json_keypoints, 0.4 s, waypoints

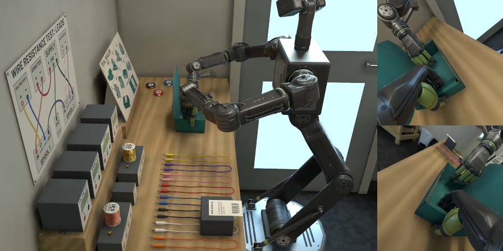R 464 -195 16, 1 4 -100, 6 100 4, 50, tips 15 14 124, 21 78 125, 4 80 125, -13 80 122, -28 82 109. L 470 -23 51, 0 11 -99, 7 99 11, 24, tips 15 -22 123, 21 -60 124, 4 -61 124, -12 -59 121, -27 -61 109. Base. Camera 449 1630 1051, 2 -85 -53, -100 -2 0
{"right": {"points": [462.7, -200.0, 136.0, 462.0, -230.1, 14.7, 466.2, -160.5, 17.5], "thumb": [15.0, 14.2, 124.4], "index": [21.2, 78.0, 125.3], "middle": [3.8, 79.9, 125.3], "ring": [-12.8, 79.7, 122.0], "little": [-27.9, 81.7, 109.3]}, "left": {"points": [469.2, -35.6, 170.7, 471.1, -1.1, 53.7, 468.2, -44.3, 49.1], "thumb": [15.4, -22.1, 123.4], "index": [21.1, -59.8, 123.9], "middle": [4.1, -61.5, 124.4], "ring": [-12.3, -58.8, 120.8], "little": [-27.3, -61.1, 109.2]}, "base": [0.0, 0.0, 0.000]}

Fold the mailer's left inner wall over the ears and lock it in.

{"right": {"points": [460.4, -200.9, 120.4, 458.5, -228.8, 0.4, 461.9, -173.1, 0.3], "thumb": [15.0, 17.6, 124.0], "index": [20.3, 70.6, 125.1], "middle": [4.8, 80.5, 127.0], "ring": [-12.8, 79.9, 122.0], "little": [-27.9, 81.9, 109.3]}, "left": {"points": [470.1, -26.9, 168.0, 470.5, -7.4, 49.1, 469.2, -28.2, 47.5], "thumb": [16.2, -42.8, 118.9], "index": [20.1, -49.3, 121.5], "middle": [4.0, -55.0, 123.2], "ring": [-12.3, -58.3, 120.5], "little": [-27.3, -55.9, 109.2]}, "base": [-0.2, -0.1, 0.000]}
